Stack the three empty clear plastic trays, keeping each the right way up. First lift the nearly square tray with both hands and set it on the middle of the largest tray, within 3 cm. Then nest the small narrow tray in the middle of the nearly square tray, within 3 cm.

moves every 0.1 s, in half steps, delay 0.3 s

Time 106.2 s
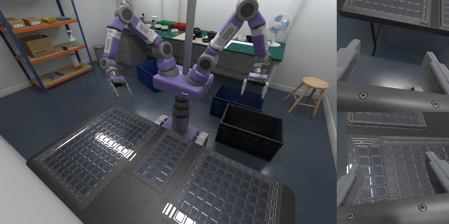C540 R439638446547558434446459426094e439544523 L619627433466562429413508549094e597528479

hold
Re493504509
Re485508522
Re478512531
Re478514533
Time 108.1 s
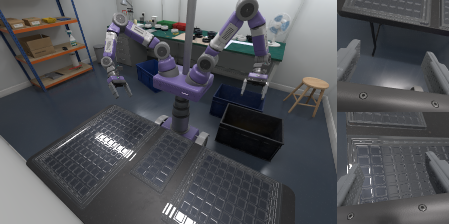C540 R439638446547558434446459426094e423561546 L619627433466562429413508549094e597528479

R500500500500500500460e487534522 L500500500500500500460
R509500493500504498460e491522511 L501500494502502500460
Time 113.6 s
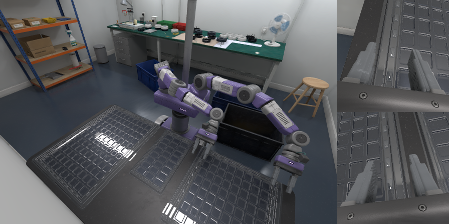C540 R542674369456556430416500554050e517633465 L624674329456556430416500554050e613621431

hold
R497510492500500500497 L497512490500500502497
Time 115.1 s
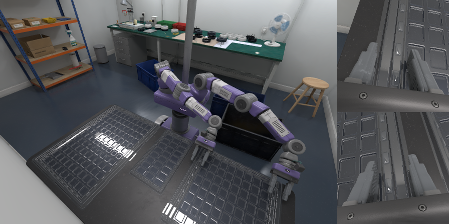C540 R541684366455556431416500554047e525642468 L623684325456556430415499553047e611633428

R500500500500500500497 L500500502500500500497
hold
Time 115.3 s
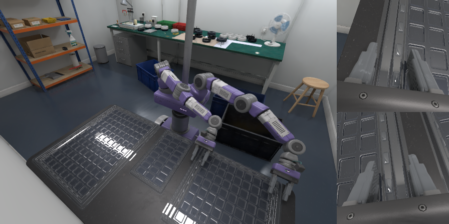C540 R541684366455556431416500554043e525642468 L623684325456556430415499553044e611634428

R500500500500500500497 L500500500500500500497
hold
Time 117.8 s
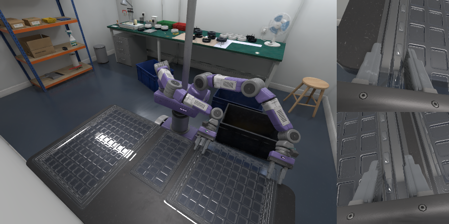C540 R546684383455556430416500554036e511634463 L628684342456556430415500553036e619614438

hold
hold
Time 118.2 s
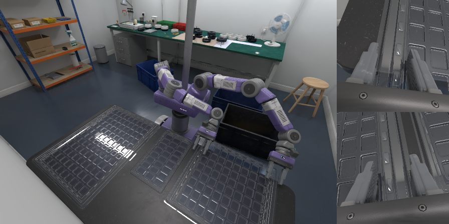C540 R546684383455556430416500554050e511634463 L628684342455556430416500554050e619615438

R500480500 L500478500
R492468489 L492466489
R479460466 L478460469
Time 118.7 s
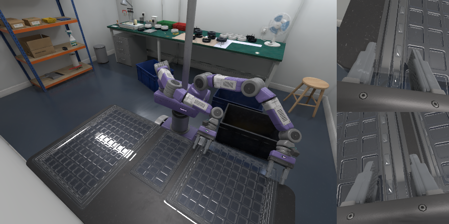C540 R546682383455556430416500554050e510633463 L628682342455556430416500554050e618613438

R462488442500498502500 L462488440
R474494457 L472494457502502500500
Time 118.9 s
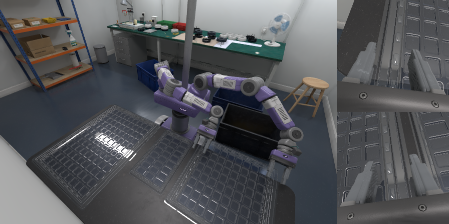C540 R543677378455556431416500554050e510631463 L625677337455556430416500554050e615613436

R485496476 L485496478
L495498491
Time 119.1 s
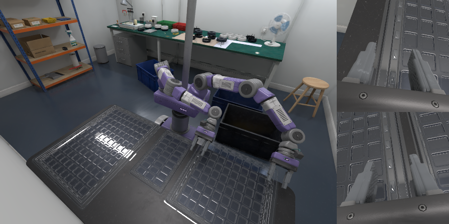C540 R538675371455556431416500554050e512632463 L620675330455556431416500554050e612617432

hold
R500500500
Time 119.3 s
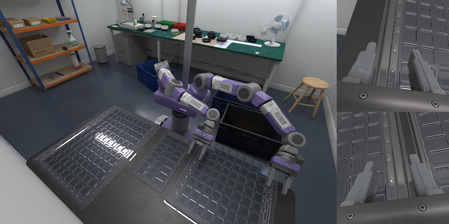C540 R536674367455556431416499554050e513633464 L618674326455557432416499555050e610620430

hold
hold
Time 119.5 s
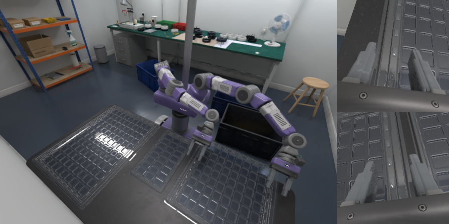C540 R535674366455556430416499554050e513633464 L617674326455557432416499555050e610620429

R497514496500500500497 L497514496498498500497
R497528492 L495528493
R495536491 L495538491
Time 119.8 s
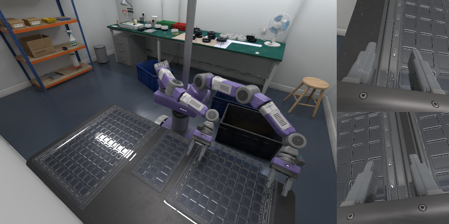C540 R535674366455556430416499554050e513633464 L617674326455557431416499555050e610620430

R495538491498500498500 L494536489
R495532493 L495530493500498498500
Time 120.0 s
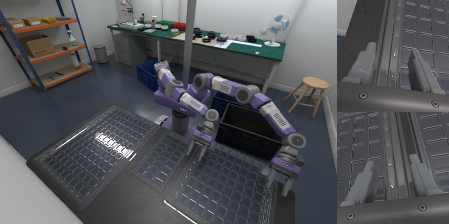C540 R535676366455556430416499554050e514635464 L617676325455557431416500554050e610621429

R495520495 L497522494
R498508498
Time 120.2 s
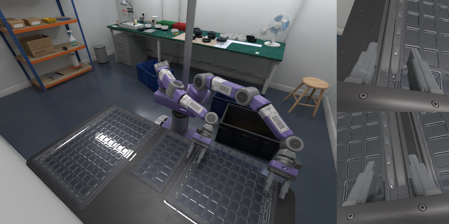C540 R534680365455556430416499554047e515637464 L616680324455556431416500554047e609625428

hold
R500500500 L500500500
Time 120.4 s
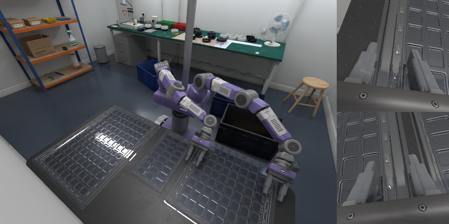C540 R534683364455556430416500554047e515639464 L616683323456557430415500553047e609627428

hold
R500500500500500500497 L500500500498500500497
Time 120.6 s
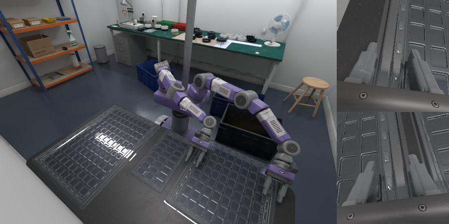C540 R534684364456556430416500554047e515639464 L616684323456557430415500553047e609627428

R500500500500500500496 L500500500498500500496
hold
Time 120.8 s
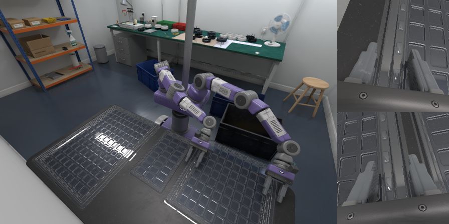C540 R534684364456556430416500554047e515639464 L616684323456557430415501553047e609627428

hold
R500500500500500500497 L500500500500500500497
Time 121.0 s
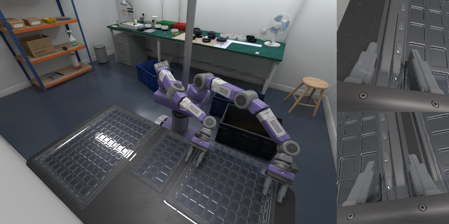C540 R534684364456556430416500554047e515639464 L616684323456556430415501553047e609627428

hold
R500500500500500500497 L500500500500500500497
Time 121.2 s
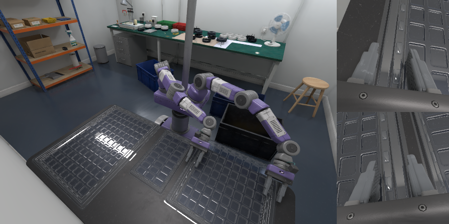C540 R534684364456556430416500554043e515639464 L616684323456556430415501553043e609627428

hold
R500500500500500500497 L500500500500500500497
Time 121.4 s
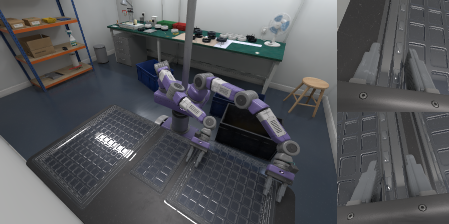C540 R534684364456556430416500554040e515639464 L616684323456556430415501553040e609627428

hold
hold
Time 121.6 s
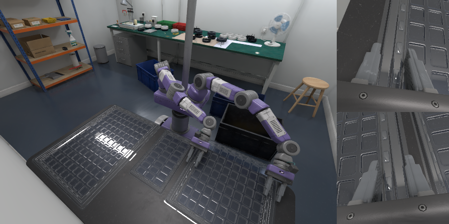C540 R534684364456556430416500554037e515639464 L616684323456556430415501553037e609627428

hold
R500484500 L500484500
R498464500 L498464500
R485442506 L485440506500500500500
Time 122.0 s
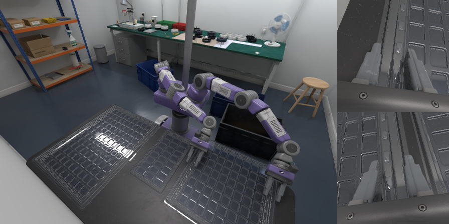C540 R534684364456556430416501554036e515639464 L616684323456556430415501553036e609627428

R466432515 L465432513
R435448525 L435448525
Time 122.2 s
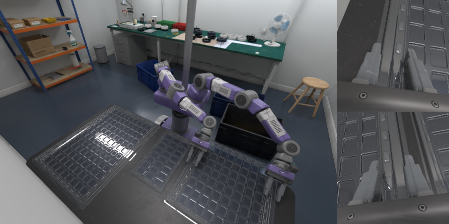C540 R534682364456556430416500554036e514637464 L616682323456556430415501553036e609624428

R408478534 L410478536
R396496540e371474503 L397496542
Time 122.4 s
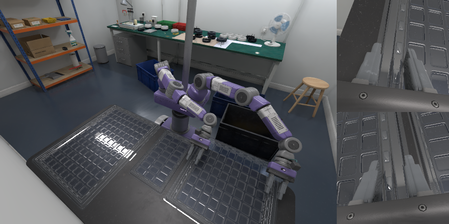C540 R532675365456556430416500554036e507631463 L614675324456556430415501553036e608615430

R394500540 L397500542
R396500540 L397500542
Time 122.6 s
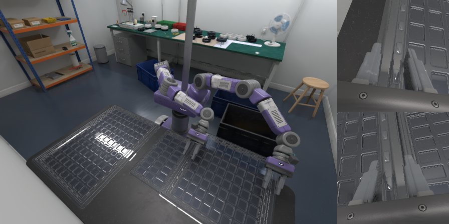C540 R523670368456556430416500554036e493626462 L605670327456556430415501553036e606604433

R396502540 L397500542
R396502540 L397500542
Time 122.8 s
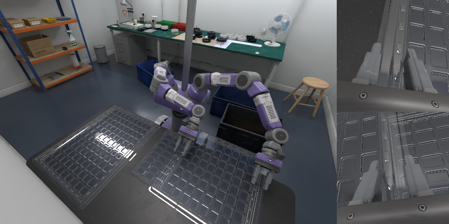C540 R515670371456556430415501553036e486625462 L597670330457556429415501553036e606600435

R398502540 L400500539
R410502536 L410500536
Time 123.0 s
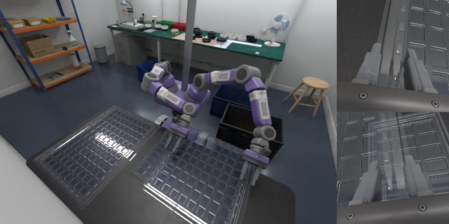C540 R503670376456556429415501553036e474622465 L585670335457556429415501553036e604595438

R419502531e436494539 L422500533
R421500531e441496540 L422500533
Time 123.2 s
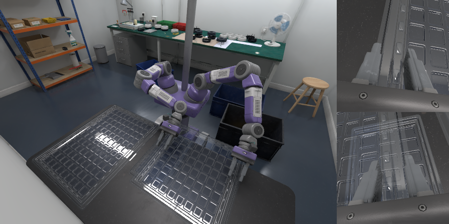C540 R489670381456556430415501553036e458619472 L571670340457556430415501553036e604591441

R410500534 L410500536
R400498537 L400498539
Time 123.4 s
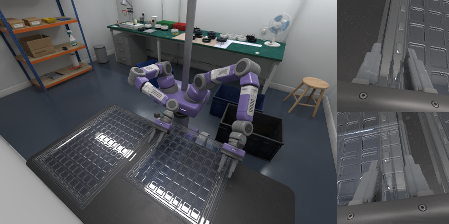C540 R480670385456556429415501553036e450618476 L562670344457557430415501553036e603590441

R398500540 L398500540
R398500540 L400500539
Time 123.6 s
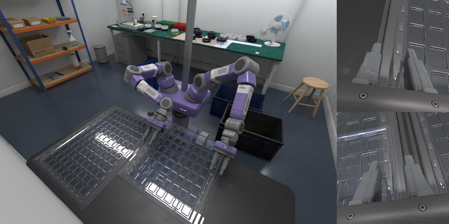C540 R473670387456556430415501553036e447617479 L555670347456557430415500553036e600588441

R396500540 L399500542e415478501
R398500540 L401500541e408478506
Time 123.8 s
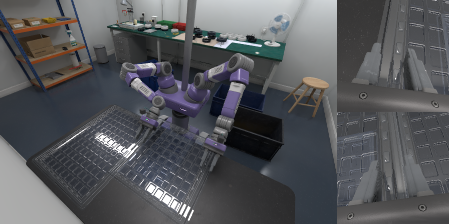C540 R460670393456556430415501553036e436615489 L542670352456556430415501553036e586582440

R410500536 L410500536e407482512
R419498531 L421500531e400484519
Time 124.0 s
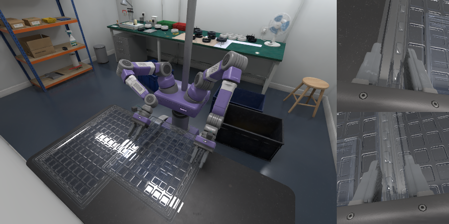C540 R448670397456556430415501553036e430613497 L530670356456556430415501553036e577579440

R421498531 L423500530e387486531
R415500531 L418498533e375492543
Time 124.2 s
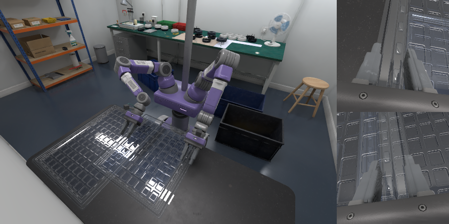C540 R438670401456556430415501553036e426612504 L520670361456556430415501553036e567577441

R412500534 L414498534e368500556
R406500537 L406498537e366510570
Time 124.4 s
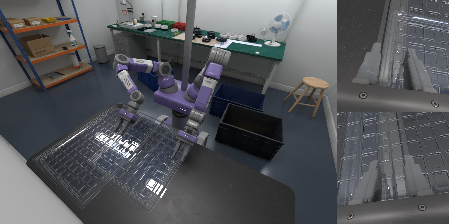C540 R431670404456556430415501553036e425611507 L513671363456556430415500553036e561577442

R400498539 L400498539e370522582
R397500542 L399498542e382530588
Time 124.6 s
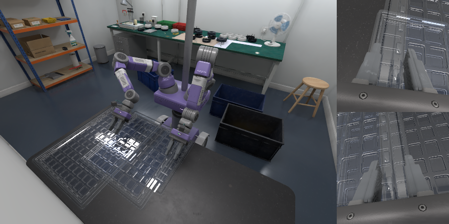C540 R422670407456556430415501553036e422611514 L504671367456556430415500553036e547576447

R396500540 L399498542e398536586
R396500540 L398498540e416540582
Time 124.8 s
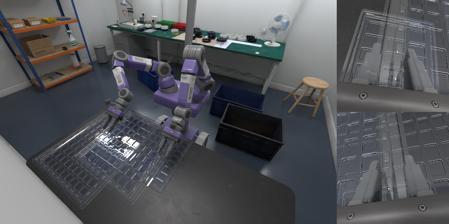C540 R409670412456556430415501553036e420609523 L491671372456556430415500553036e525578459

R398500540 L398500540e431542574
R404504539 L404506539e442546566
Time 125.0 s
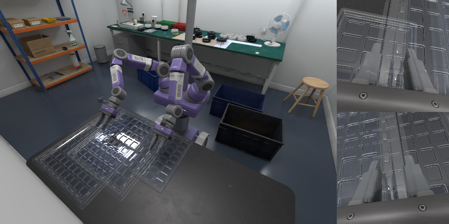C540 R398670416456556430415501553036e419609528 L480670376456556430415500553036e514582468

R416508533500502502500 L418510535e451546555
R443518524 L445518523e463542537
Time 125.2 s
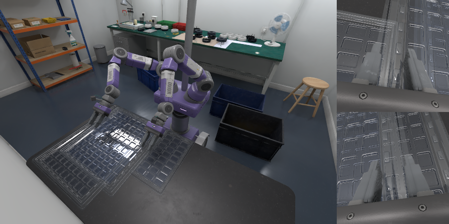C540 R386670421456556430415501553036e418608532 L468670380456556430415500553036e506587476

R469520512 L469522512e475534521
R486514504 L489516506e487520510
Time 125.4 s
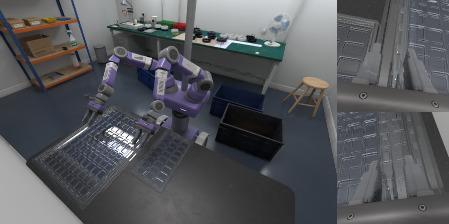C540 R376671425456556430415501553036e418608533 L458671384456556430415500553036e500592483

R496502501500502502500
R500498500
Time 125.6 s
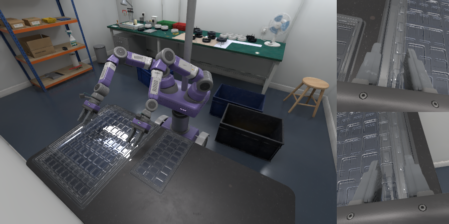C540 R371673427456556430416501554036e417610534 L453673387456556430415501553036e497596485

hold
R500504500 L500502500
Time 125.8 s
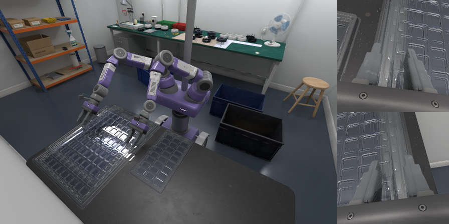C540 R370674427456556430416501553036e417611534 L452674387456556430415500553036e497597486

R500510500 L502510500
R500516500 L502516500e489518506
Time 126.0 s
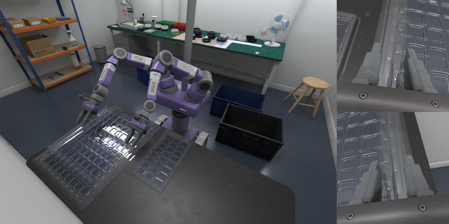C540 R370674427456556430416500554036e417611534 L452674387456556430415500553036e497597486

R500518500 L502518500e487522508
R500516500 L500516502e487524508
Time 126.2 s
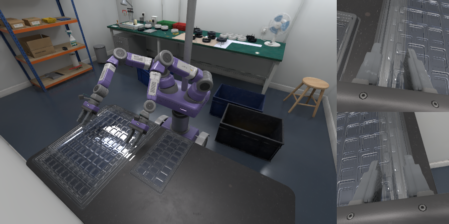C540 R370675427455556430416500554036e417612534 L452675387456556430415500553036e496597485

R500516500 L502518502e489522508
R500514500 L500516500e491518505
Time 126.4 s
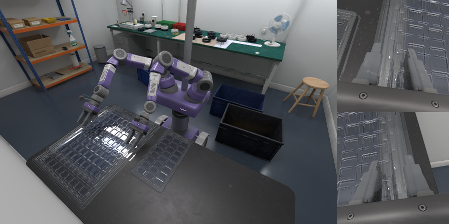C540 R370677427455556430416500554036e416614534 L452677387456556430415500553036e495600486

R500508500 Le494510503
hold
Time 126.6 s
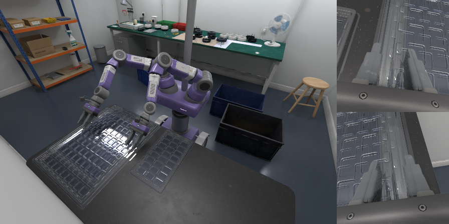C540 R370679427455556430416500554036e415615534 L452678387456556430415500553036e494602487

R500500500502500500500
hold
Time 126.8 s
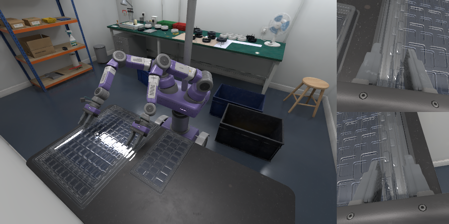C540 R370680427455556430416500554036e415616534 L452680387456556430415500553036e493604488

hold
R500502500500500500514 L500502500500500500514
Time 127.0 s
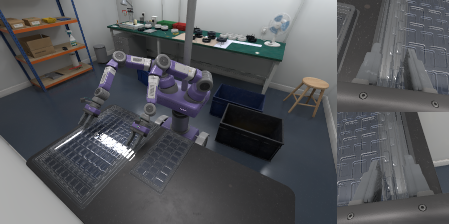C540 R370680427455556430416500554036e415616534 L452680387456556430415500553036e493604488

hold
hold
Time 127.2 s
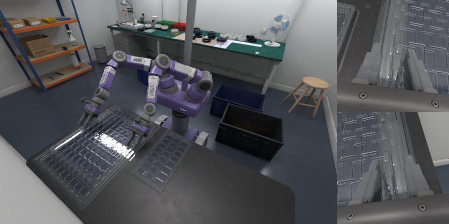C540 R370680427455556430416500554036e415616534 L452680387456556430415500553036e493604488

hold
hold
hold
